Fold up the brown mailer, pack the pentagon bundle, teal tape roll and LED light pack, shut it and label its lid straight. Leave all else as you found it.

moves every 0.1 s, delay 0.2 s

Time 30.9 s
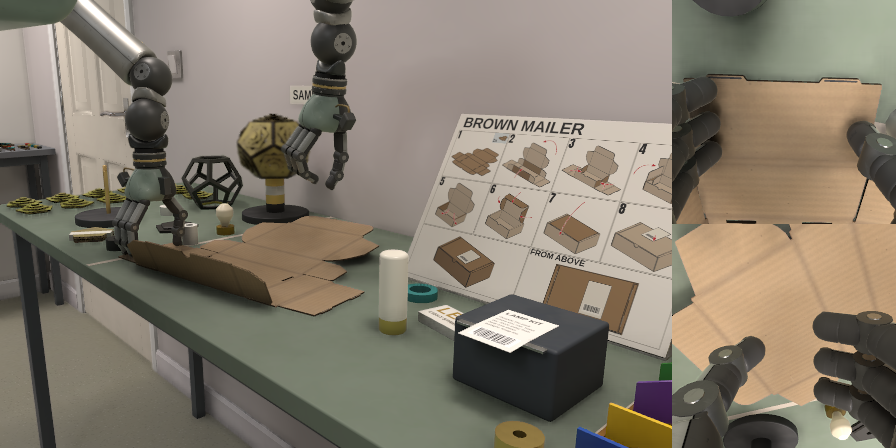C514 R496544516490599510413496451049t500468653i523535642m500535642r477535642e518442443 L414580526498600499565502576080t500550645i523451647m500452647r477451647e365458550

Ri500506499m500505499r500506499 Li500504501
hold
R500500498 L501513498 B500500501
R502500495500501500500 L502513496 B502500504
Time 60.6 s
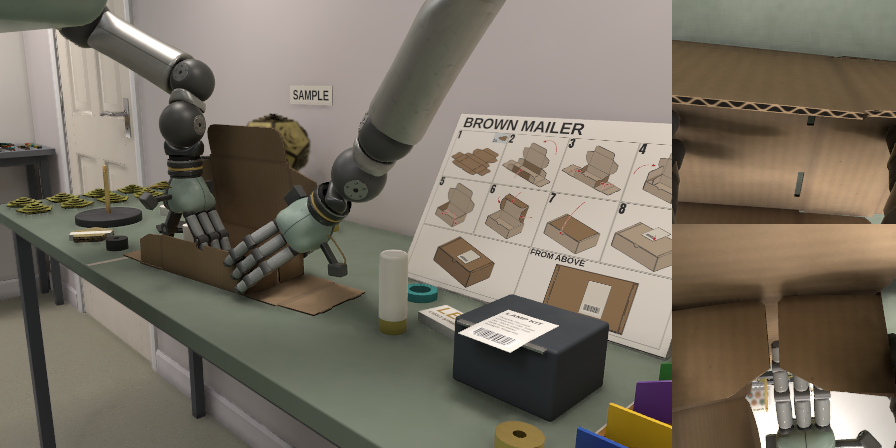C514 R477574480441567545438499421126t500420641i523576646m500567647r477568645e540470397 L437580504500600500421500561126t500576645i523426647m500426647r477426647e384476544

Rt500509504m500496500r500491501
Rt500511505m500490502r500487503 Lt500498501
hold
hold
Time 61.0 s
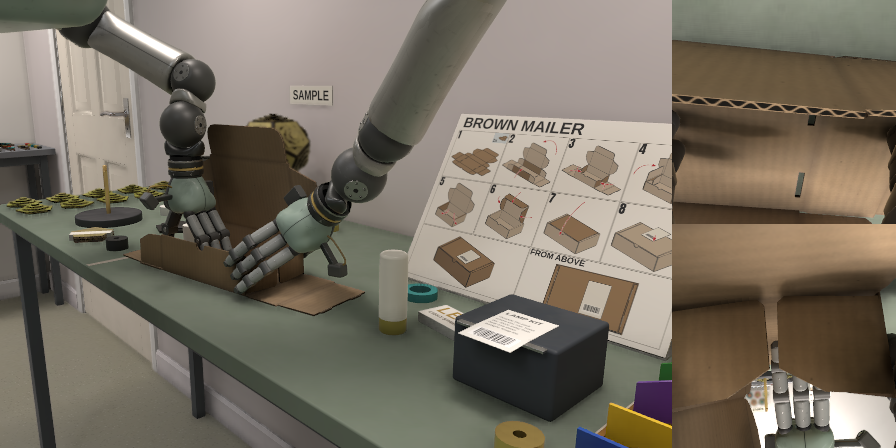C514 R477574480441567545438499421126t500419641i523576646m500568646r477567645e540471397 L437581504500600500421500561126t500577644i523426646m500426646r477426646e384476544

Rm500490502
Lt500497501i500499501r500499501
hold
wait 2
L499508499
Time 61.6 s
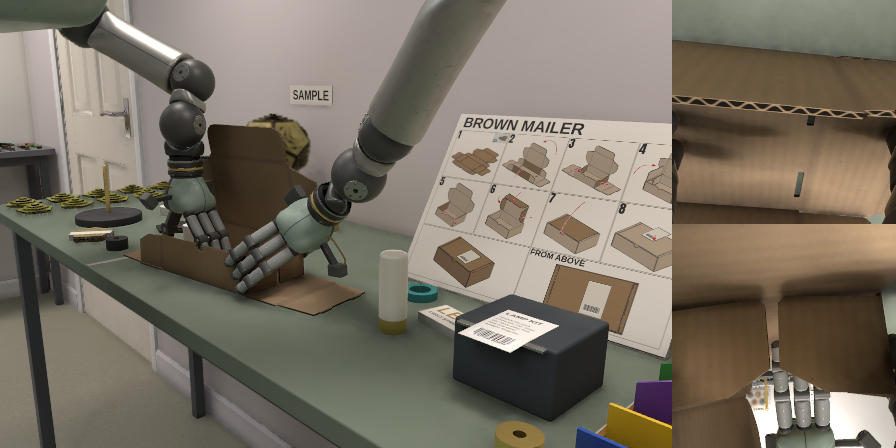C514 R477574480441567546438499421126t500420641i523576646m500568646r477567646e540471397 L437581504500600500421500561126t500576644i523425647m500426646r477425647e384476544

Lt500497502i500501500m500500501
Lr500501500
hold
L499505500t500496501i500502500m500502500r500502500
L500491501501501501500t500494500i500505500m500505500r500505500
L500475505502504501500t500491500i500509500m500509500r500509500
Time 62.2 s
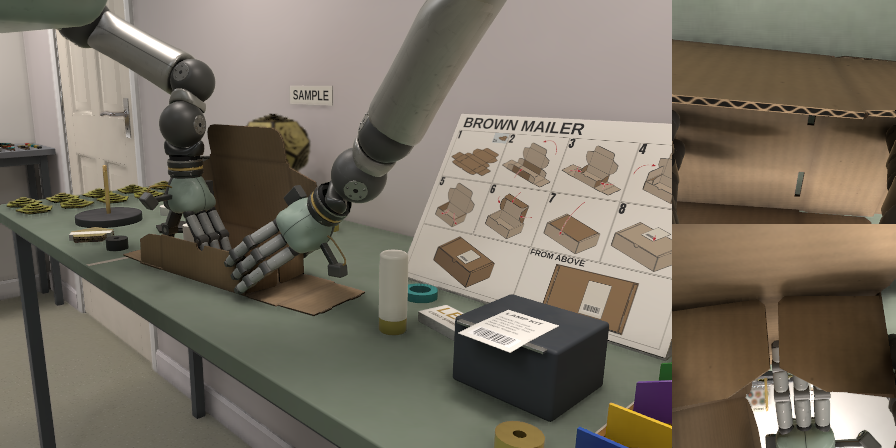C514 R477574480441567546438499421126t500420641i523576646m500568646r477567646e540471397 L437580504500600500421500561126t500576645i523426647m500426647r477426647e384476544

R499499500 L494466514502514502500t500490500i500510500m500510500r500510500e500472511
L485465522503524502500t500490499i500510499m500510499r500510499e496458515
R500499498 L481468525504530502500t500490502i500505501m500504501r500505501e493458513
R502499496 L483471523504532503500t500504500i500500499m500498500r500499500e491465510
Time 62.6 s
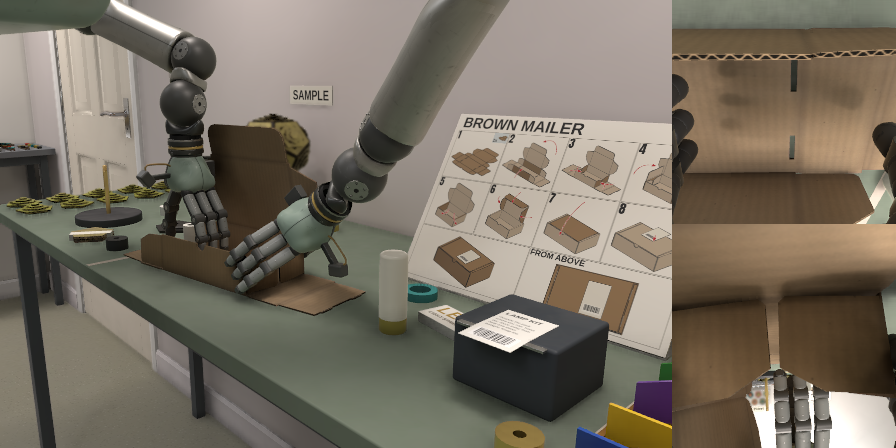C514 R477574480441567546438499421126t500420641i523576646m500568646r477567646e540471396 L436570509498600502431497572112t500566646i523436647m500436647r477436647e385469546

R504499493 L490473517505533503500t500503499i500501500m500500499r500501500e497471506
R506500490 L497474513507533502500t500500499m500502499e508463503
R508500488 L504476509510532501500t500496499i500502500e517465499
R509500487 L509476508512532500500t500491501i500506501m500503501r500503501e517473497
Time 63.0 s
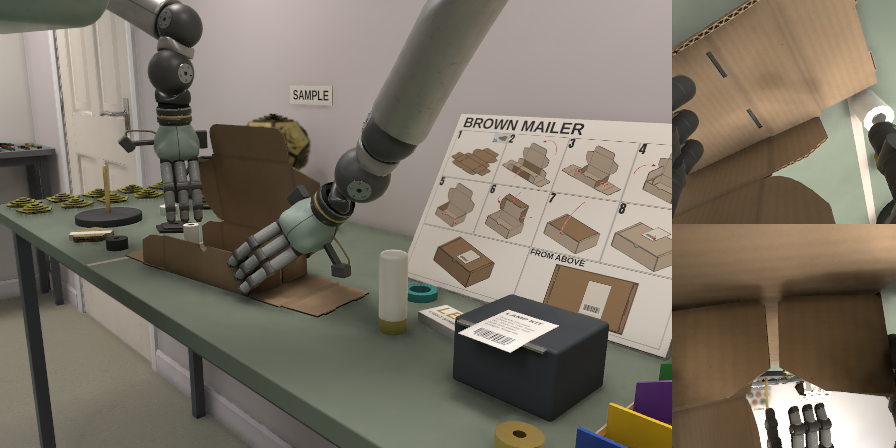C514 R478573478441567546438499422126t500420641i523576646m500567646r477567646e540470395 L430557518498599510473490596109t500565646i523440646m500439647r477439647e381453551

R509499488 L509477506513532500500t500479501i500512501m500510501r500510501
R507499489 L508477507513532499500t500500499i500499500m500501500r500500499
R504499492 L508478508513531497500t500496500i500501500m500503500r500503500
R502500495 L510479507513529495500t500509498i500494499m500495499r500495499
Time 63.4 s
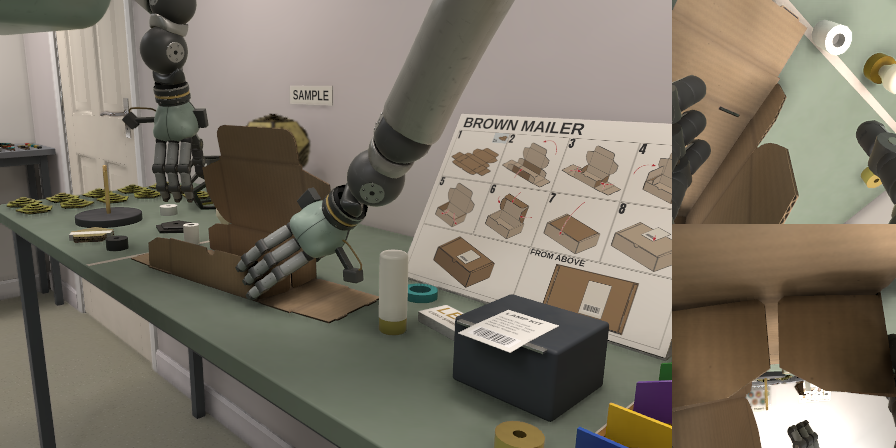C514 R483573473441567546438499422126t500420641i523576646m500567646r477567646e540468390 L434547522507596526520473594090t500553646i523447647m500445648r477445648e388440550

R501501498 L516483500511524495500t500506499
R500502499 L523487491508518496500e516492494
R500502500 L532492478505509497500i500498500e539492484
R500503499 L539496469e557487472
